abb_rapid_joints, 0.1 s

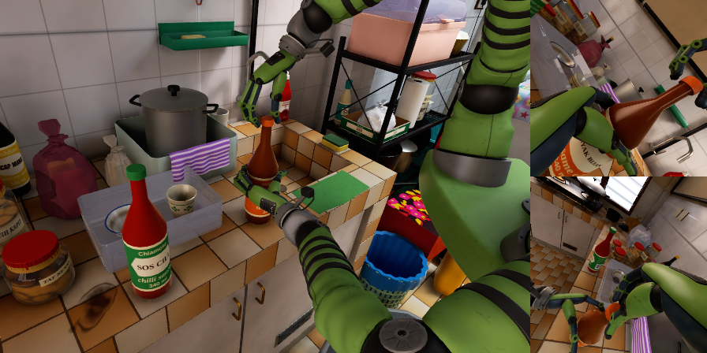R joints -68 54 -83 118 -93 -50 85, 589 -136 299, 0 -1 -100, 84 54 -1, 43, tips 15 11 146, 23 70 144, 6 70 144. L joints 34 92 44 110 -51 -41 34, 577 -147 145, 4 -100 0, -100 -4 0, 84, tips 15 9 145, 23 -89 144, 6 -90 144. Torso joints 581. Camera 571 583 607, 1 -84 -55, -99 -7 9
T_ROB_R: MoveAbsJ [-67.7,54.1,-83.1,117.8,-92.7,-49.7,85.3], vmax, fine, tool0;
T_ROB_R: g_MoveTo 43.3;
T_ROB_R: Set_thumb [14.6,11.4,146.5];
T_ROB_R: Set_index [23.0,69.7,144.4];
T_ROB_R: Set_middle [5.7,69.6,144.1];
T_ROB_L: MoveAbsJ [34.5,92.4,43.7,110.3,-51.4,-41.3,33.9], vmax, fine, tool0;
T_ROB_L: g_MoveTo 83.5;
T_ROB_L: Set_thumb [14.6,9.2,144.6];
T_ROB_L: Set_index [22.7,-89.2,143.7];
T_ROB_L: Set_middle [5.6,-89.5,143.6];
Set_torso [581.2];

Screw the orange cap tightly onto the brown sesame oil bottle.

T_ROB_R: MoveAbsJ [-59.7,50.3,-77.9,111.8,-100.5,-61.1,69.7], vmax, fine, tool0;
T_ROB_R: g_MoveTo 43.0;
T_ROB_R: Set_thumb [14.8,11.5,146.5];
T_ROB_R: Set_middle [5.7,69.7,144.1];
T_ROB_L: MoveAbsJ [34.5,92.4,43.7,110.4,-51.3,-41.3,33.9], vmax, fine, tool0;
T_ROB_L: g_MoveTo 68.7;
T_ROB_L: Set_thumb [15.4,-4.3,147.4];
T_ROB_L: Set_index [22.1,-76.9,142.7];
T_ROB_L: Set_middle [5.7,-82.9,142.6];
